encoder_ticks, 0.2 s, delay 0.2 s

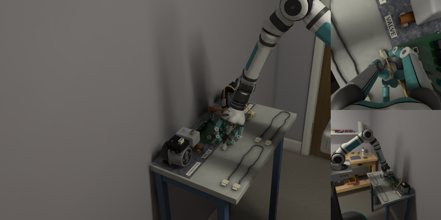R joints 4 46 111 60 27 15, 572 60 39, 16 38 -91, 30 -90 -32, 39, tips 0 28 100, 23 -8 147, 16 22 108, -16 22 108, -20 -6 147. Torso joints 805. Base. Camera -16 1241 1010, 52 -68 -52, -82 -56 -9
2098,2575,3313,2730,2355,2213,39,0,28,100,23,-8,147,16,22,108,-16,22,108,-20,-6,147,805,0,0,2048

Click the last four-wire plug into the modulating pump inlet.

2086,2594,3330,2862,2305,2068,39,0,28,100,23,-8,147,16,22,109,-16,22,109,-20,-6,147,805,0,0,2048
